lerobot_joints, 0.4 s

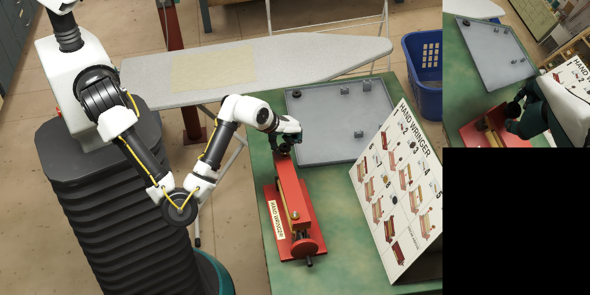R joints 10 37 127 40 -92 11, 442 -310 184, 0 0 -100, 98 22 0, 22, tips 16 22 124, 16 74 126, 6 45 74, -10 41 66, -21 40 60. Torso joints 445. Base. Camera -82 -1406 1291, 22 71 -66, 90 -40 -14
{"j1.pos": 10.5, "j2.pos": 37.1, "j3.pos": 126.7, "j4.pos": 39.8, "j5.pos": -92.0, "j6.pos": 11.5, "grip.pos": 23, "thumb_x.pos": 15.8, "thumb_y.pos": 22.2, "thumb_z.pos": 124.3, "index_x.pos": 15.6, "index_y.pos": 73.9, "index_z.pos": 125.6, "middle_x.pos": 6.4, "middle_y.pos": 44.6, "middle_z.pos": 74.3, "ring_x.pos": -9.9, "ring_y.pos": 41.3, "ring_z.pos": 66.3, "little_x.pos": -20.9, "little_y.pos": 40.1, "little_z.pos": 59.7, "t1.pos": 444.6, "forward.pos": 0.0, "left.pos": 0.0, "turn_left.pos": 0.0}

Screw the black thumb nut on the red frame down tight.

{"j1.pos": 10.5, "j2.pos": 37.2, "j3.pos": 126.5, "j4.pos": 39.9, "j5.pos": -91.9, "j6.pos": 11.4, "grip.pos": 6, "thumb_x.pos": -3.0, "thumb_y.pos": 34.4, "thumb_z.pos": 123.6, "index_x.pos": 33.0, "index_y.pos": 62.3, "index_z.pos": 124.8, "middle_x.pos": 6.4, "middle_y.pos": 44.5, "middle_z.pos": 74.3, "ring_x.pos": -9.9, "ring_y.pos": 41.3, "ring_z.pos": 65.6, "little_x.pos": -21.0, "little_y.pos": 40.1, "little_z.pos": 59.3, "t1.pos": 444.6, "forward.pos": -0.1, "left.pos": 0.0, "turn_left.pos": 0.0}
